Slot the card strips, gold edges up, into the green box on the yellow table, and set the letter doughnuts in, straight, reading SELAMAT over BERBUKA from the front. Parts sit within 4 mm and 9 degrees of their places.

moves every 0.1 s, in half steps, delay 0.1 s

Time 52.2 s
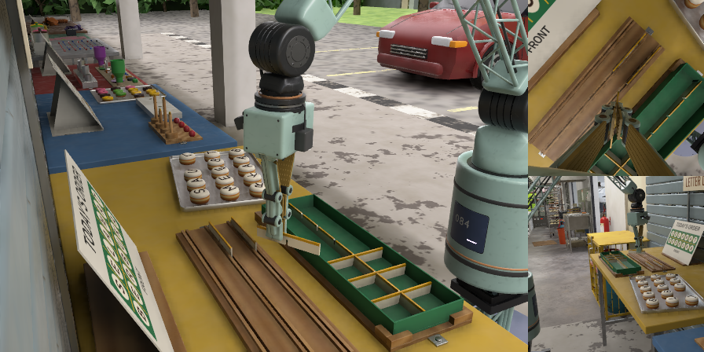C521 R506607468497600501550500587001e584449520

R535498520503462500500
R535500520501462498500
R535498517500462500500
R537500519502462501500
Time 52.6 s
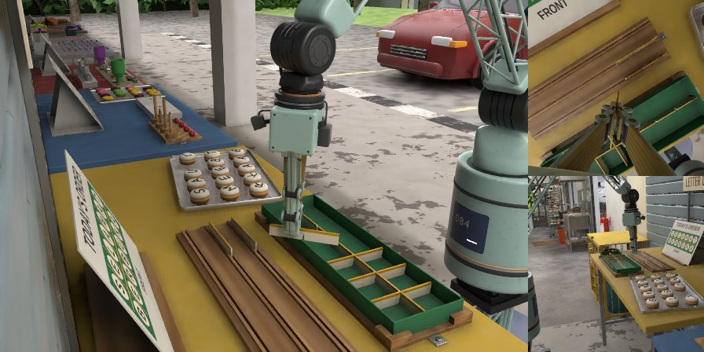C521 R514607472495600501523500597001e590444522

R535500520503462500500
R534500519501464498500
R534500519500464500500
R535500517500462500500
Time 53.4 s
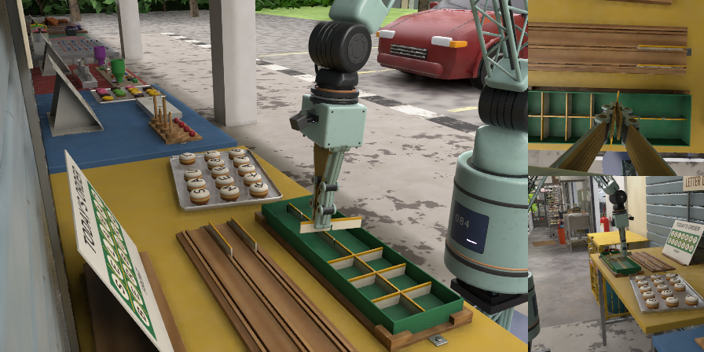C521 R529608480493600497467500594001e600436529

R507510504501494498500
R502506501501498498500
R500504500
R500504500
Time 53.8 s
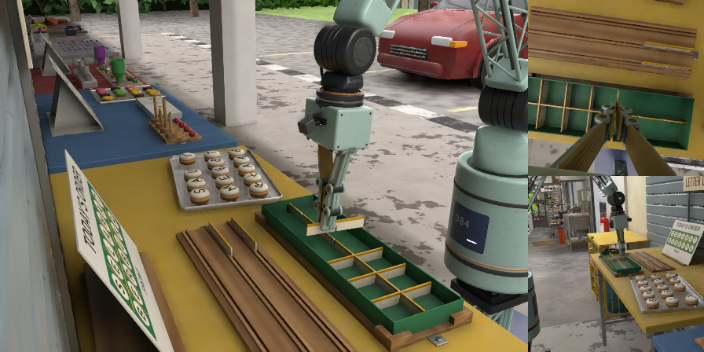C521 R532610481493600497459500591001e600436529

hold
hold
hold
R498506499
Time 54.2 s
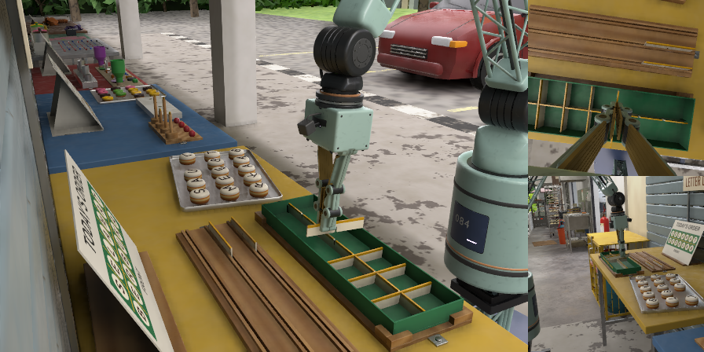C521 R532610481494600497459500591001e600436528

R498514496500498500500
R500516497498498499500
R503510500500500497500
R502508501502500494500
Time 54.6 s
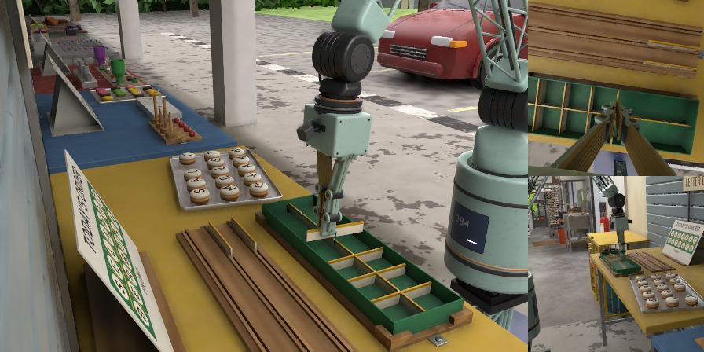C521 R532613480494600497459500591001e598438527

R497510500504500493500
R497512500504500493500
R498514499501500496500
R498520499
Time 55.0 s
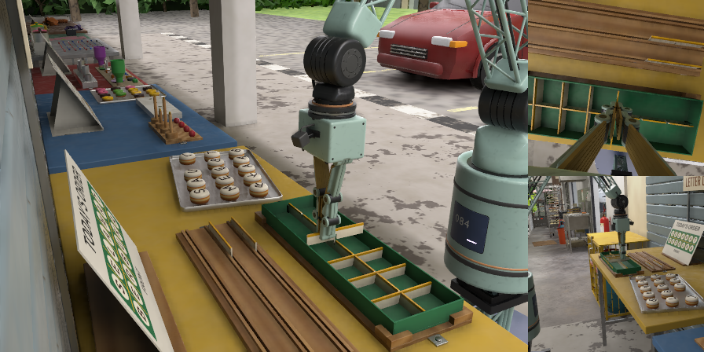C521 R531615480499600499459500591001e595440526

R498526499500500500500
R500524500
R500520500
R500512500
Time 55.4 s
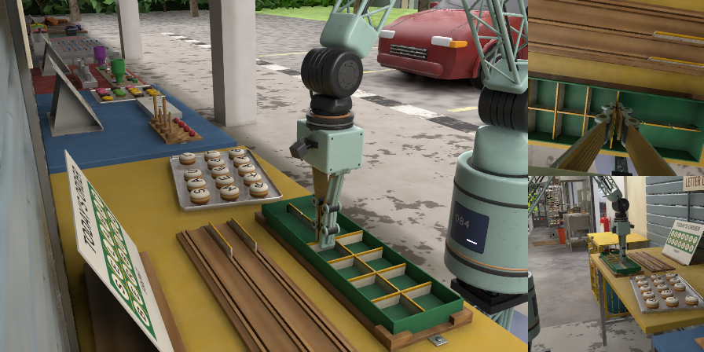C521 R531620480500600500459500591001e592443524

R500508500
hold
hold
R500504500500500500514
hold
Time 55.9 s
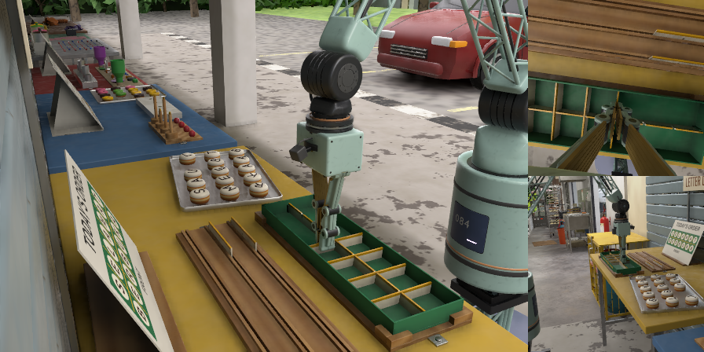C521 R531621480500600500459500591001e591444523

hold
hold
hold
hold
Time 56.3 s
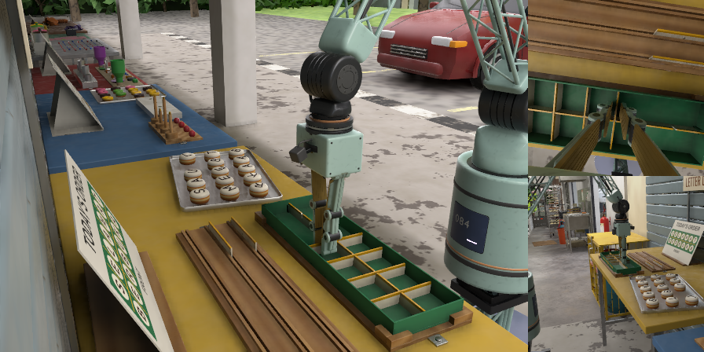C521 R531621480500600500459500591020e590444523

hold
hold
R500486500
R500470500
R499454502500498500500
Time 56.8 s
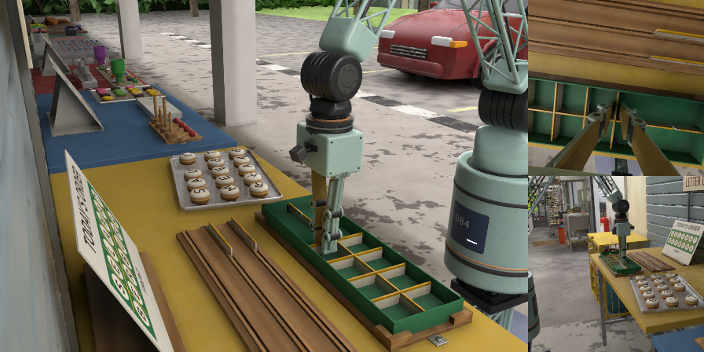C521 R531620480500600500459500591020e591443523

R493450502500494500500
R486458504500484500500
R479472506500476500500
R471488506500468500500
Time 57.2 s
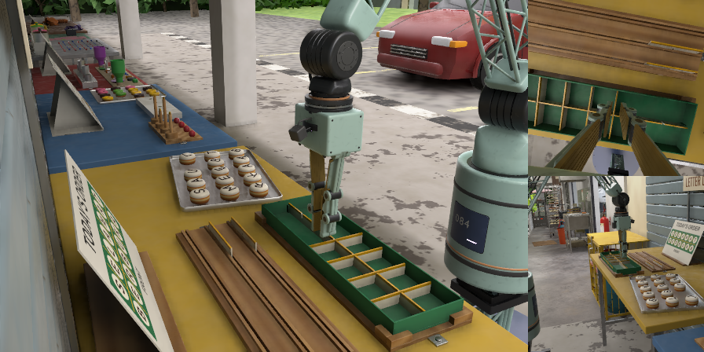C521 R530610481500600499453500588020e595439527

R467496508501464498500
R465502509501462498500
R465500509500462500500
R465500509500462503500
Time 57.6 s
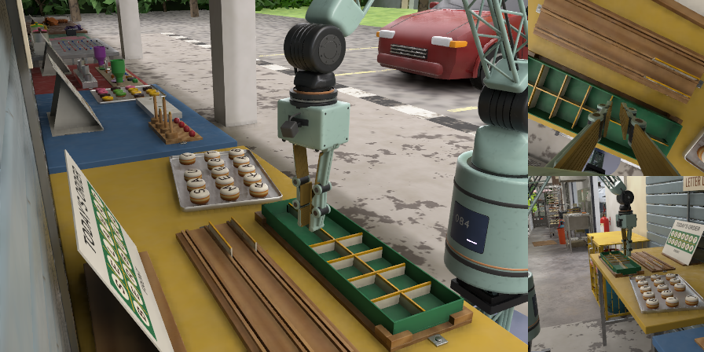C521 R523609482501600500432501573020e592440529

R464500508500462503500
R465502509502462501500
R465502509500462500500
R467500508499462502500
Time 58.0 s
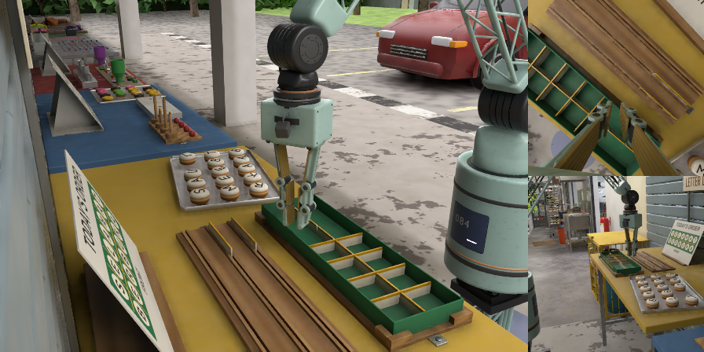C521 R515609485501600500413501550020e588443529

R465498509500462503500
R465500509500462503500
R465502509500462500500
R465502509500462500500
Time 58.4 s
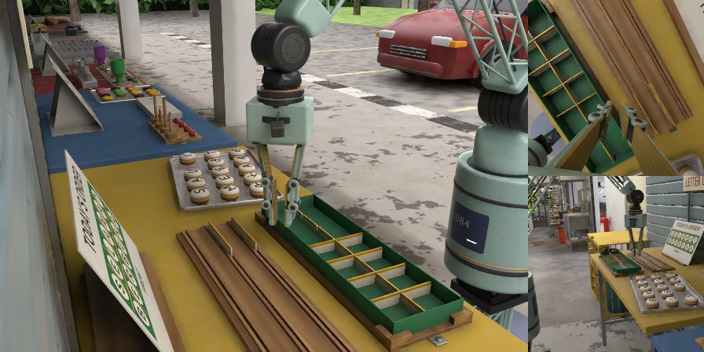C521 R508609486501600500403501522020e583445530

R465504509500462503500
R465508509500462503500
R465510509500462503500
R465514509499464502500
